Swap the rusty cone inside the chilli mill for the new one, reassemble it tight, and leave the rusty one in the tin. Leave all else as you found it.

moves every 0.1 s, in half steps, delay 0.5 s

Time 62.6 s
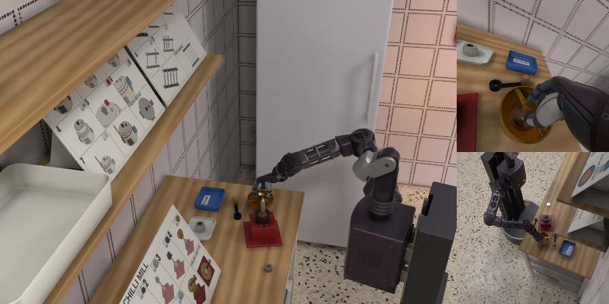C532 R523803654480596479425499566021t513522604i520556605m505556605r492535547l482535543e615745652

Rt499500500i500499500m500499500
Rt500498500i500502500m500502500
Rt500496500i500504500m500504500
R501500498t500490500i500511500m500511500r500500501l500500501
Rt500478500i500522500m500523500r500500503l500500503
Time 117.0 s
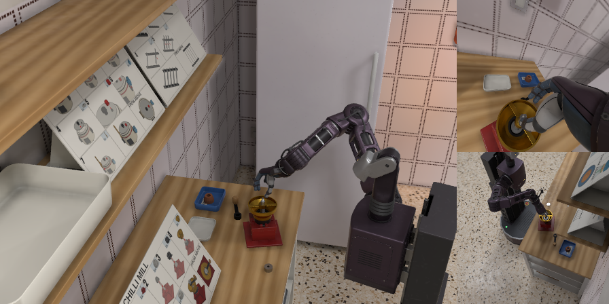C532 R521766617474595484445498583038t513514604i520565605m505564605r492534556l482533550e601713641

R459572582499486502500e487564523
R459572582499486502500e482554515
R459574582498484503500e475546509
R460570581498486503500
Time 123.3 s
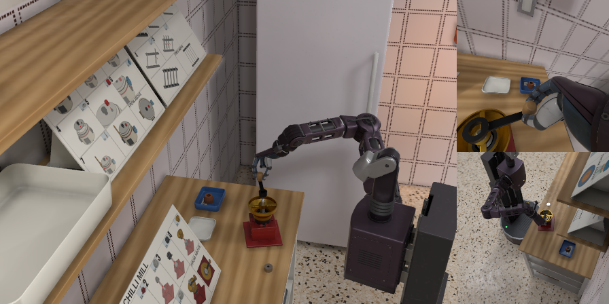C532 R521765636478592468425505566018t512521604i520552605m505552605r491535548l482534543e615727649

R499512497
R499512497
R499510497
R502510497
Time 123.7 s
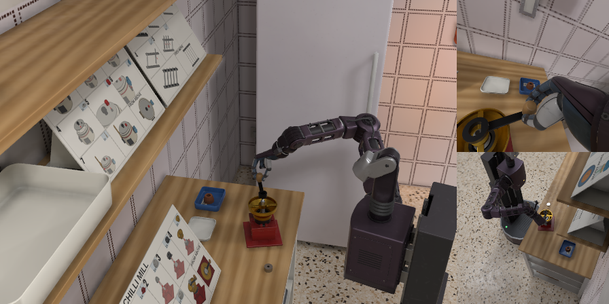C532 R520767636478593471424502565018t512521604i520552605m505552605r491535548l482534543e614727649

R502512497t503517496m500493498r500501499l500501499
R501512498
R499510497
R499510497
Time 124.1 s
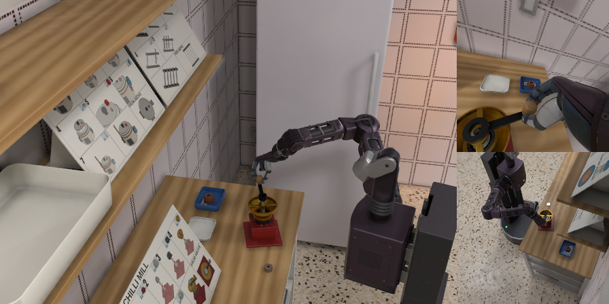C532 R520769636478593471424502565018t512521604i520552605m505552605r491535548l482534543e614728649

R501510498
R501510498
R501510498
R499508497
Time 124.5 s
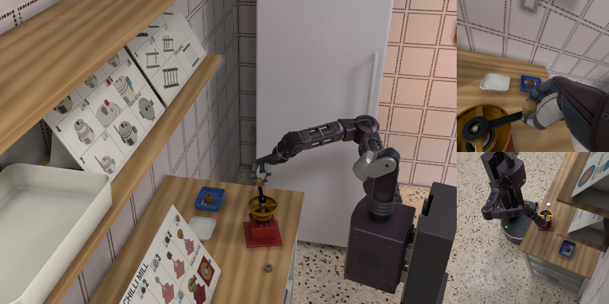C532 R520772636478593471424502565018t513521604i520552605m506552605r491535547l482535543e614729649

R500508500493500501500
R499508502487500499500
R499506502487500499500
hold
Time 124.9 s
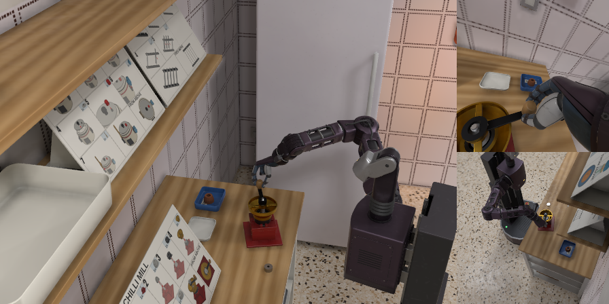C532 R520774636478593471424502565018t513521605i520552605m506552605r491535547l482535543e614730650

R500500500
hold
hold
Rt501513496i499494498m499495498r500501500
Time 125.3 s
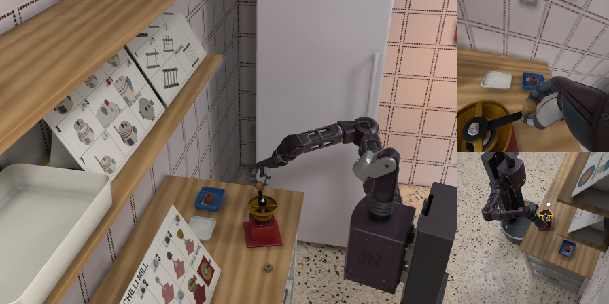C532 R520776637478591466424506565018t513521605i520552605m506552605r491535547l482535543e614731650

Rt500504499i500498499m500499499r500501500
Rt500499500i500501500m500501500r500499500
Rt500497500i500504500m501504500r500499500
R499500497t500495500i500507500m500507500
Rt500491500i500512500m500512500r500500502l500499501
Rt500495500i500509500m500509500r500499505l500498504
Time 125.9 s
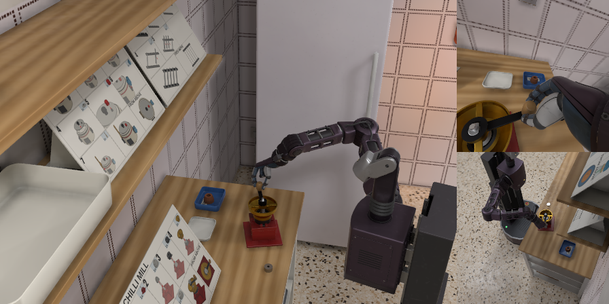C532 R520776637478591465424507565019t513521605i520552605m505552605r492536547l482535543e615732650

Rt500498500r500499504l500499503
Rt500501500m500501500r500499506l501499505
hold
Rt500501500l501499503
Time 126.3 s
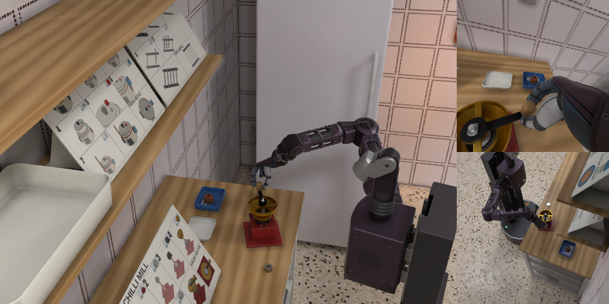C532 R520776637478591465424507565028t513517605i520557605m506557605r492535547l482535542e615732650

hold
Rr500500501l500500501
hold
R501494498
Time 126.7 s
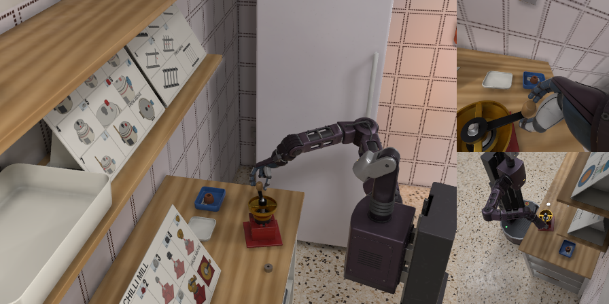C532 R520776637478591465424507565039t513513605i520565605m506565605r492534553l482533547e614732650

R501472498
R501448498e506478494
R500430496e500470491
R499424490500496500500e500470491
R500438475504486500500
R501458457508474502500
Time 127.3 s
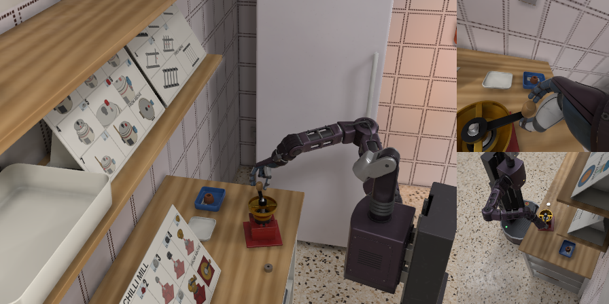C532 R520776637478591464424507565038t513514605i520565605m506564605r492534555l482533550e614732650

R502488444511466501500
R500506438512462502500
R501518436512460502500
R501518436512460502500
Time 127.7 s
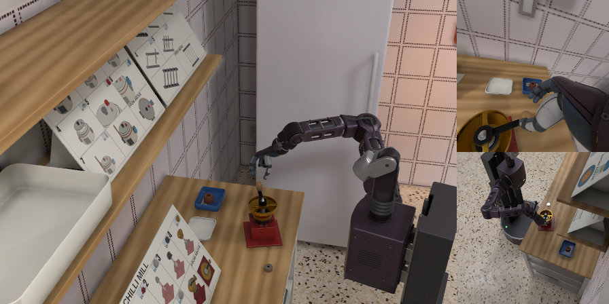C532 R520762636479591464423507563038t513514605i520565605m506564605r492534555l482533550e615727649

R504520436511460501500
R502520435511462501500e485496498
R502518435511462504500e481494497
R501518436511460504500e480492496
